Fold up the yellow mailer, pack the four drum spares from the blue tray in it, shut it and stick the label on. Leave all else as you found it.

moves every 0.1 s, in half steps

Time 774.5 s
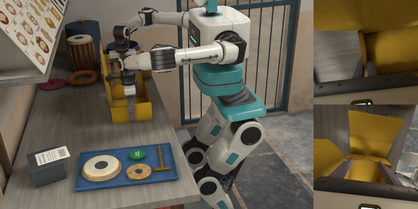C527 R449682657498600499599502516095e477616728 L460699598499600499485501599010e499608539

L501538506
hold
L503532505
L503526505
L503520505
hold
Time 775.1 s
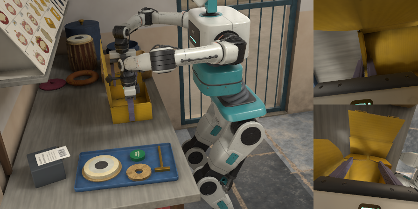C527 R449682657498600499599502516094e477616728 L460700598499600499485501599009e499608539

hold
R506494506502500495472
R505454513
R495438535
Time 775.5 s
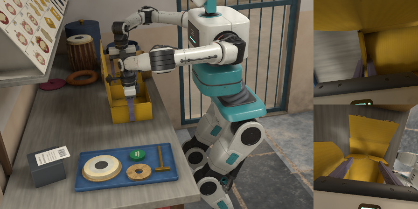C527 R449675660500600499599500516096e478614729 L460700598499600499485501599009e499608538

R490454563
R487478586
R485492596497496499500
R485500598495490498500e554498571
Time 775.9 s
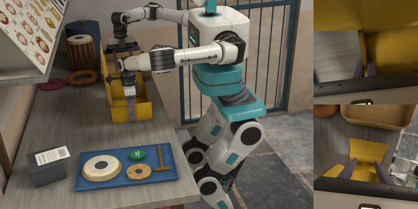C527 R447670679500600497598500518066e486612742 L460700598499600499485501599009e499608538

R486504597492486498500e555504565
R486508597490484499500e557510560
R488516592490482499500
R491538569483482498500
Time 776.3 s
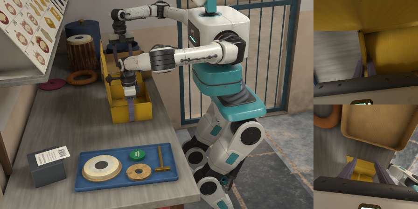C527 R445673700502599489595502531066e499613755 L460700598499600499485501599009e499608538

R494562542476484498500
R495582519469486497500
R498586501465484499500
R501548481468464509500
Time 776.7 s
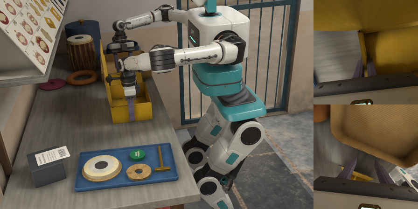C527 R445689703506594466590510543066e506620761 L460700598499600499485501599009e499608538

R502502467472442523500
R502482460475434528500
R507482459475434528500
R505486456469438531500
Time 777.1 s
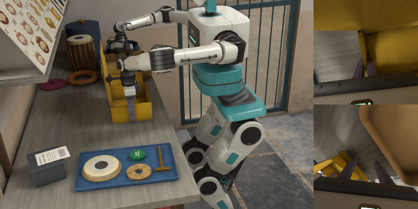C527 R446685694507586450554539574066e508622761 L460700598499600499485501599009e499608538

R506488453464442534500
R507488452462446535500
R507488448464448534500
R511482430464452534500e488512491
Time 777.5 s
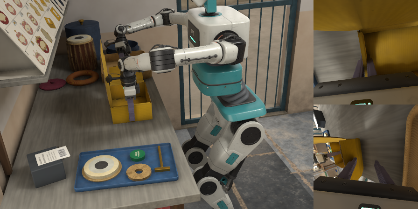C527 R447682682511572431508569572066e508625761 L460700598499600499485501599009e499608538

R512478412468462532500
R514480407481478520500
R512488412
R512494420504500502500
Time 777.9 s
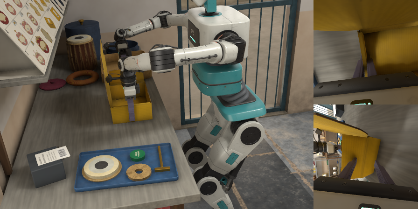C527 R451678663512565425490576564066e503628758 L460700598499600499485501599009e499608538

R510500428513500502500
R507512448531500503500e452478465
R505522468552500507500e441464453
R503532485566500511500
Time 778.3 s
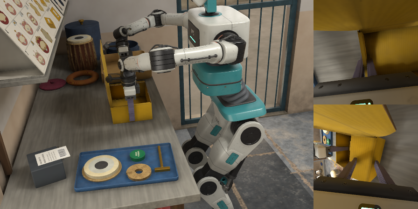C527 R452681653509584447487554583066e494624750 L460700598499600499485501599009e499608538

R499536494570500511500
R496538500568500510500
R494538506561500509500
R494538513544502509500
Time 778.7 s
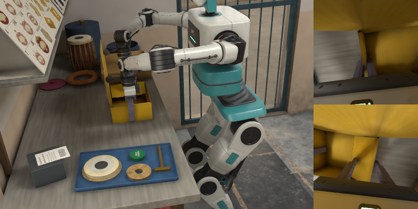C527 R452688652502600491484509598067e479617730 L460700598499600499485501599009e499608538

R493540520528502505500
R492540527514500501500
R493536529
R496522521
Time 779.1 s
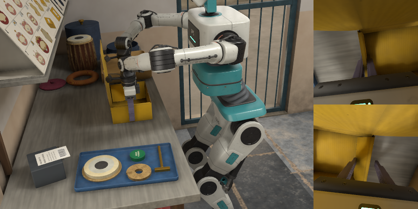C527 R451695658501600500485500599067e477618727 L460700598499600499485501599009e499608538

R498510508
hold
hold
R498502501500500500460
R498502501500500500460
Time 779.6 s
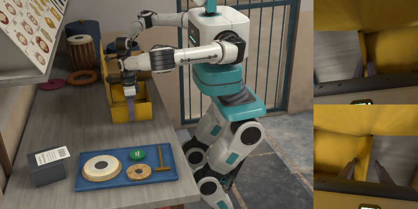C527 R451696658501600500485500599067e477619728 L460700598499600499485501599009e499608538

R498502501502500499460
hold
R498502501501500502460
R498502504501500502466
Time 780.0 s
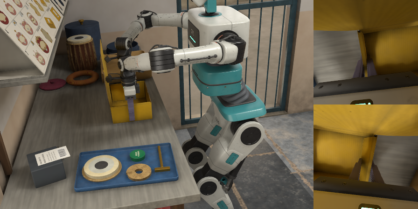C527 R451696657500600499484501599028e477619728 L460700599499600500485500599009e498608539

hold
hold
R498506504
R498516501
